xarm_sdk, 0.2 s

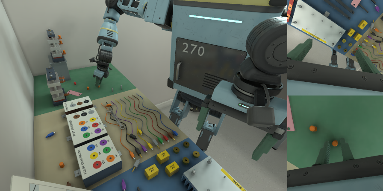R 204 -590 26, 15 -31 -94, -91 -42 0, 27. L 393 180 268, 0 0 -100, 0 -100 0, 110. Base. Camera 691 167 529, -65 -50 -56, -63 77 4
right.set_servo_cartesian([203.8, -589.8, 26.4, -179.9, -20.1, -65.0])
right.set_gripper_position(209)
left.set_servo_cartesian([393.1, 179.5, 267.7, 180.0, 0.0, 0.0])
left.set_gripper_position(850)
base.move(0.0, 0.0, 0.0)

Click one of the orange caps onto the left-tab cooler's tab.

right.set_servo_cartesian([204.1, -589.5, 20.3, -179.9, -20.1, -65.0])
left.set_servo_cartesian([393.1, 179.7, 267.8, 180.0, 0.0, 0.0])
base.move(-0.1, 0.1, 0.0)
